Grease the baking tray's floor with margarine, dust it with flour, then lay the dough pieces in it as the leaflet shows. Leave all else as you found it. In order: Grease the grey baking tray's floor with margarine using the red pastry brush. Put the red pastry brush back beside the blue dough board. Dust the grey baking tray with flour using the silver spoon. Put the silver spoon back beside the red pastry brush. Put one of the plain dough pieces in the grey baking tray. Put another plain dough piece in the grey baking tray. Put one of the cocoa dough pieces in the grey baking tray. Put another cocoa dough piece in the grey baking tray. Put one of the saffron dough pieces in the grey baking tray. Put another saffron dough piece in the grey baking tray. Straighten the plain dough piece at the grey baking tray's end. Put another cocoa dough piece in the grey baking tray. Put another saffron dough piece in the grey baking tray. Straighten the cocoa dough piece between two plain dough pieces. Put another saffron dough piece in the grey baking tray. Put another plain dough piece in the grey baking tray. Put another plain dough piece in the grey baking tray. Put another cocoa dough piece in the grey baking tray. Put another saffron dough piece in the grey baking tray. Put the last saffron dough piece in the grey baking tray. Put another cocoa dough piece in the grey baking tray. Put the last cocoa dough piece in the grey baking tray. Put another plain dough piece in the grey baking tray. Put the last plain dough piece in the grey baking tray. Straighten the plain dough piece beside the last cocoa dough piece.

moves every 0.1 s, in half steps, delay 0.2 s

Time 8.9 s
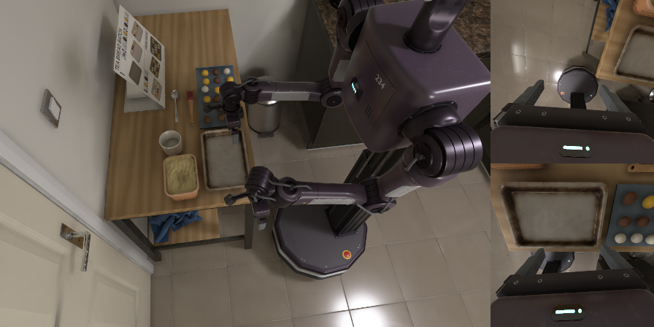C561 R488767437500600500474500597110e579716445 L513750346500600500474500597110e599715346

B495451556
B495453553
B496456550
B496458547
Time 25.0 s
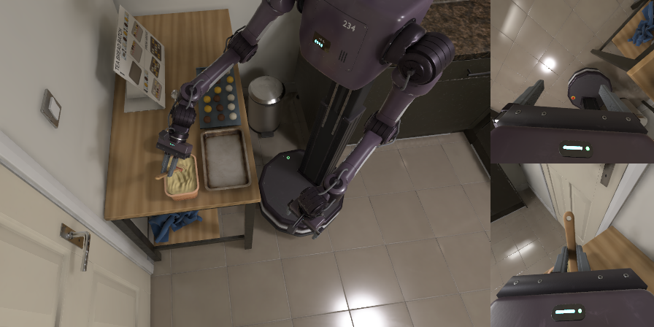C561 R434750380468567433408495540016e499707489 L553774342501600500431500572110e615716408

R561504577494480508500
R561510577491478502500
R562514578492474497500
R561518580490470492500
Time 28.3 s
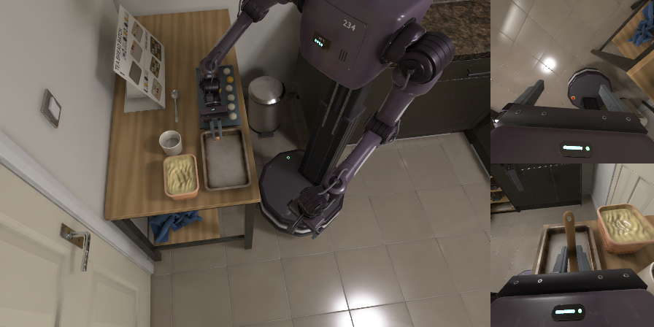C561 R472772429514551415401501484016e509696531 L552774342501600500431500572110e615716407

R594498512499502501500
R600496513
R596498511
R579500507
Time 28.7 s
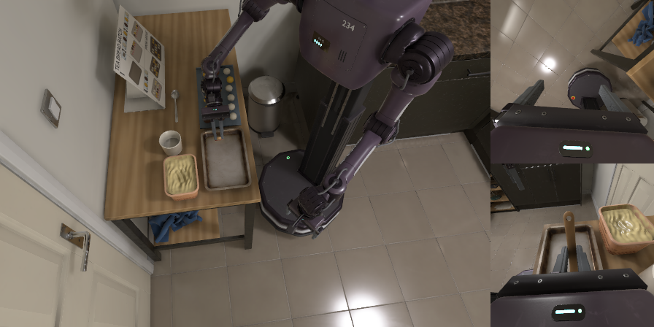C561 R478772430513551415401500484016e514695534 L553774342501600500431500572110e615716408

R511500498499500499500
R445498487
R412498482
R409500482
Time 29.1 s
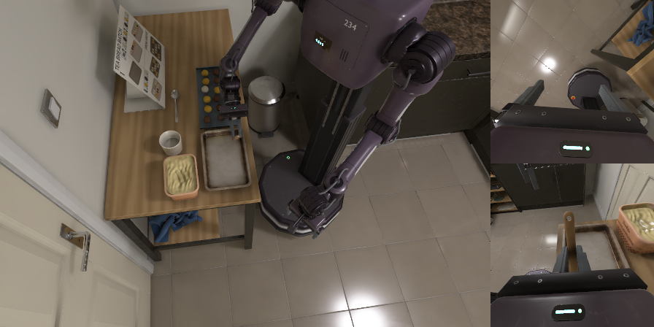C561 R492772431513551415401500485016e522694539 L553774342500600500431500572110e614716407

R410498484499500501500
R426498486
R492498497
R560498508
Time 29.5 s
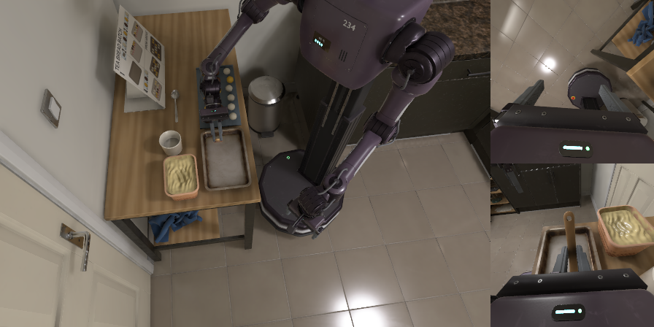C561 R472772427514550414401501485016e510697530 L552774342501600500431500572110e615716407

R594498512499500501500e560500534
R597498512
R596498511
R579498507
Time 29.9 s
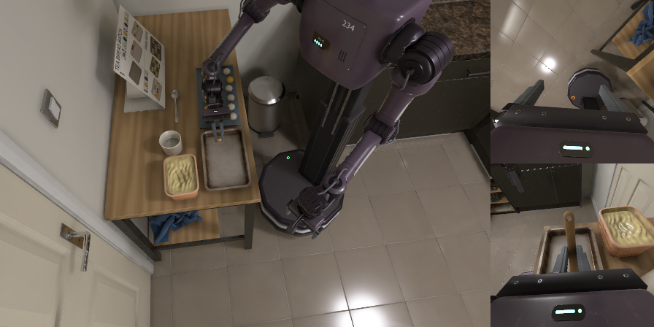C561 R479772428513550414401500484016e514697533 L553774342501600500431500572110e615716408

R513498496499500499500
R446498484
R413500481
R409500482
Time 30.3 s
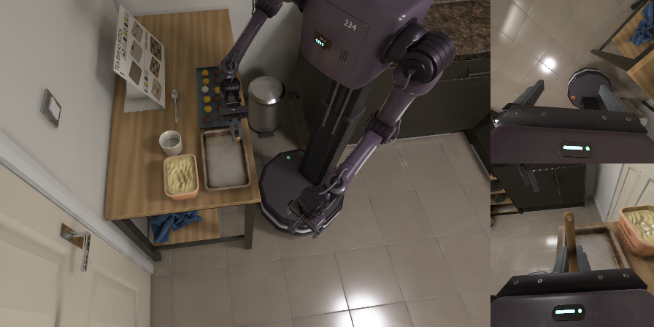C561 R492772429513549414401500485016e522696537 L553774342500600500431500572110e614716407

R409498482499500501500
R426498483
R489498494
R561498505499500501500
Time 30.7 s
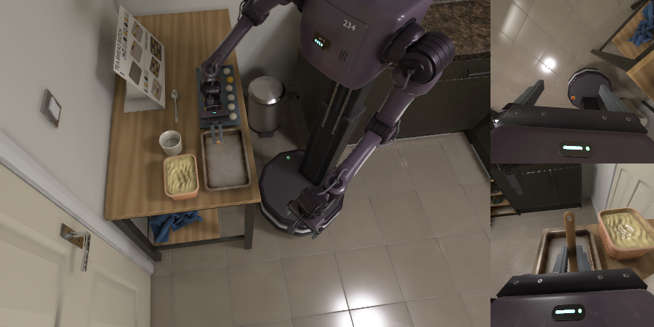C561 R472772425514549414401501484016e510698529 L552774342501600500431500572110e615716407

R596498511
R601498511
R597498510
R580498506
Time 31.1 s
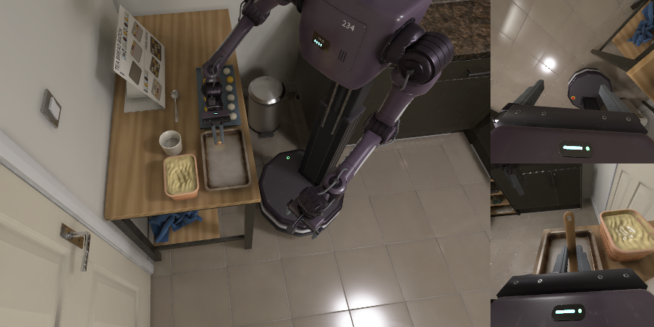C561 R479772425514548413401500484016e514698531 L553774342501600500431500572110e615716408

R514498495
R453498486497500500500
R450498489
hold
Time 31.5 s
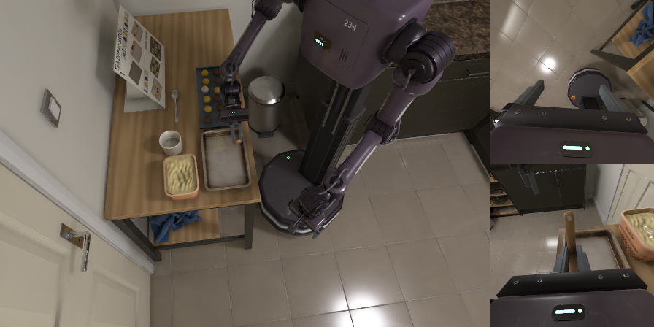C561 R493772426513548413401500485016e522697536 L553774342500600500431500572110e614716407

hold
hold
R465500494
R426500483
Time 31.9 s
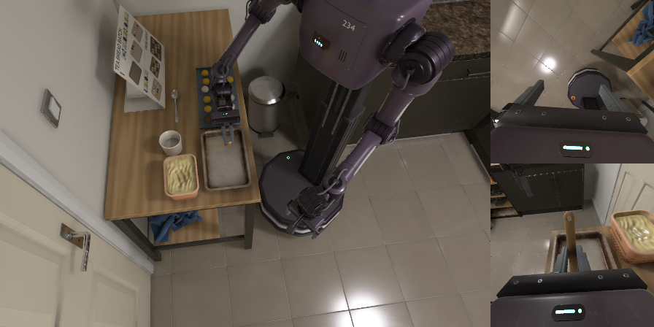C561 R486772424514547413401500484016e518698533 L552774342501600500431500572110e615716407

R408500478
R420500483
R488498495
R562498506
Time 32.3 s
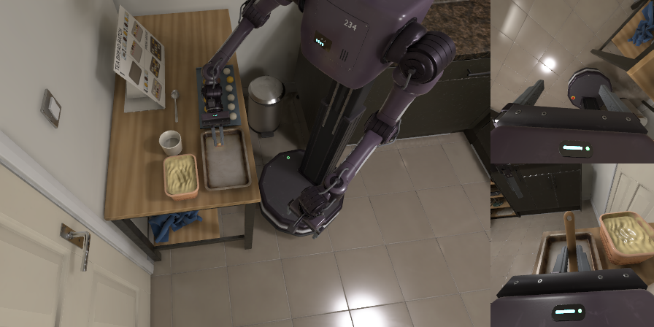C561 R473772421514547413401501485016e510699527 L553774342501600500431500572110e614716407

R599498511
R603498510497500500500
R596498508
R579498504e550498520
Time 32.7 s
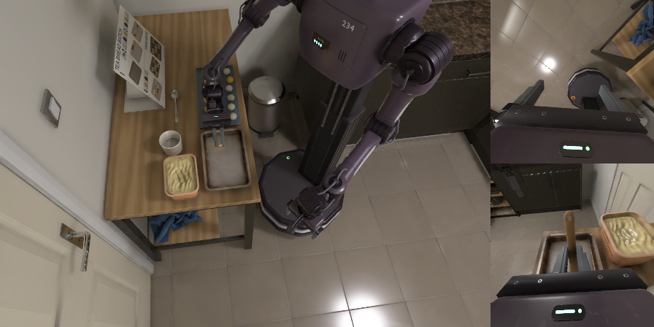C561 R480772422514547413401500484016e514699530 L553774342501600500431500572110e615716408

R512500495
R444500486
R412498482
R409498479499500501500
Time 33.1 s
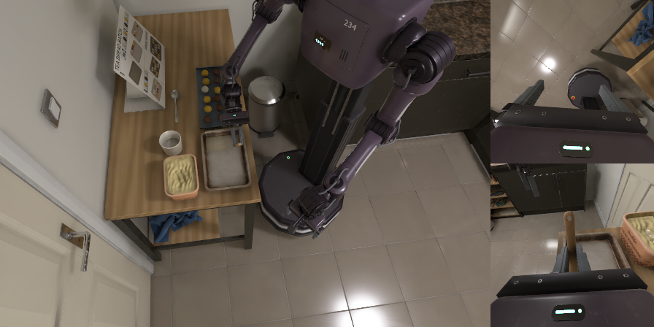C561 R494772422514546412401500485016e523699533 L553774342500600500431500572110e614716407

R410498481
R424498485499500501500
R492498494
R561498505499500501500
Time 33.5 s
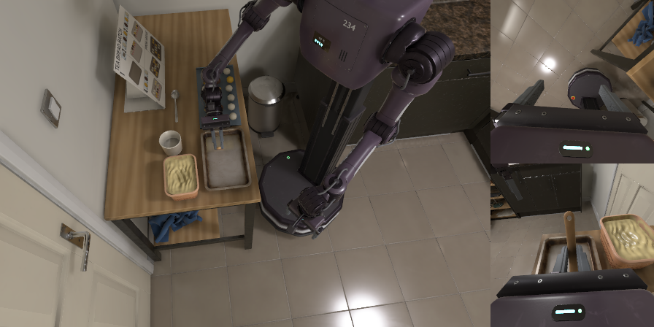C561 R473772418514546412401500485016e510701524 L552774342501600500431500572110e615716407

R596498511
R603498510
R599498508
R580500506
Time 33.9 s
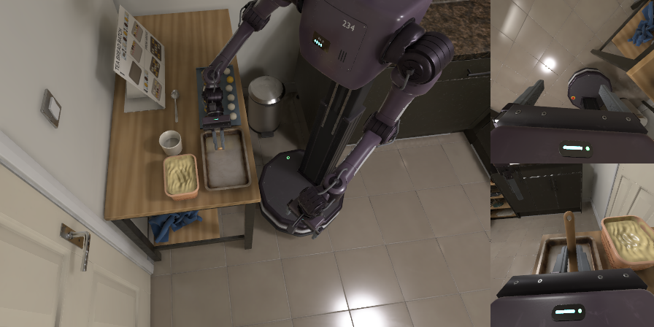C561 R480772418514545412401499484016e514701527 L553774342501600500431500572110e615716408

R513500496499500499500
R445500487499500499500
R412498480
R408498481499500501500
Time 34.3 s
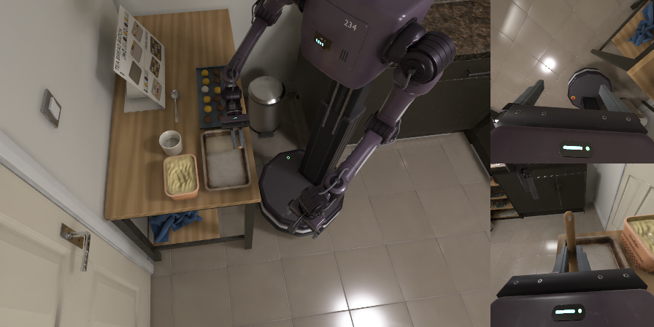C561 R494772419514545412401500485016e522700531 L553774342500600500431500572110e614716407

R410498481
R427498485499500501500
R490498495
R561500505
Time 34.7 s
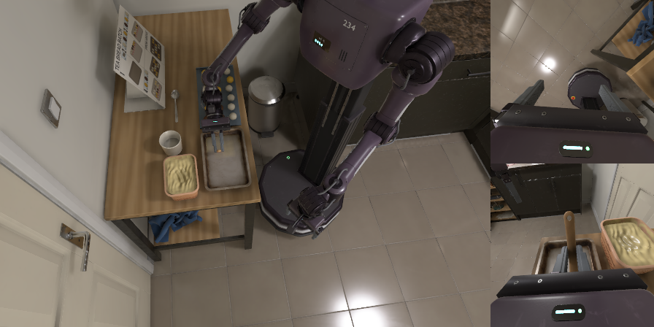C561 R474772414514544411401501485016e510702522 L552774342501600500431500572110e615716407

R596498511
R601498511
R596498508497500500500
R580498506
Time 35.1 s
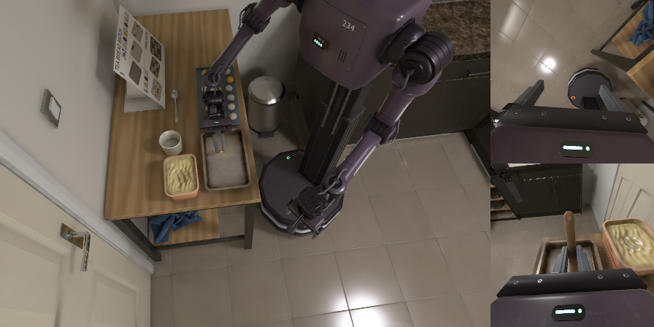C561 R481772414514544411401500484016e514702525 L553774342501600500431500572110e615716408

R514500495
R444500486499500499500
R410500481
R408500481499500501500
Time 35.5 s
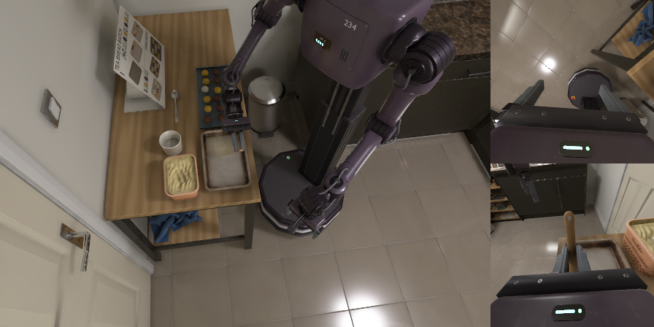C561 R495772415514543411401500485016e522702529 L553774342500600500431500572110e614716407

R410498481
R424498485
R490498495
R561498505499500501500
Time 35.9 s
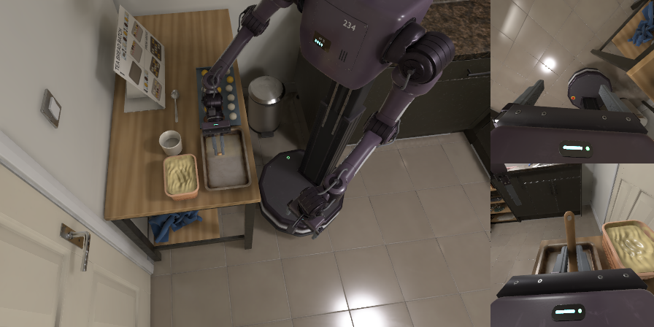C561 R475772411514543411401500485016e510703520 L552774342501600500431500572110e615716407

R596498511e562506533
R603498513
R599498508
R580498506
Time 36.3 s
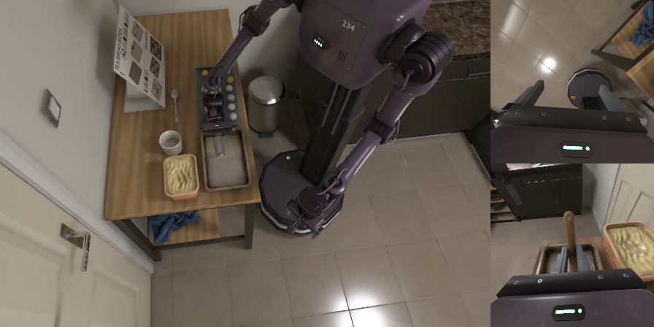C561 R481772411514542411401499484016e514704523 L553774342501600500431500572110e615716408

R514498495
R451500487499500499500
R451498490
R482498498
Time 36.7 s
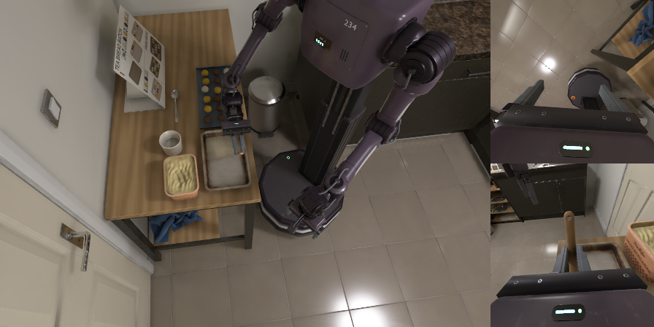C561 R495772412514542410401500485016e523703527 L553774342500600500431500572110e615716407

hold
hold
hold
hold
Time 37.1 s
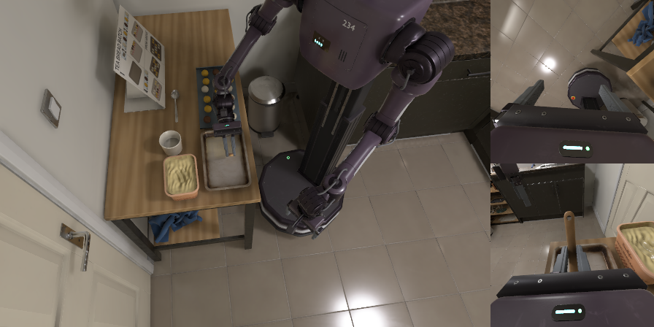C561 R488772410514541410401500485016e519704524 L552774342501600500431500572110e615716407

R462500491
R425500482
R408498478
R422498482499500501500
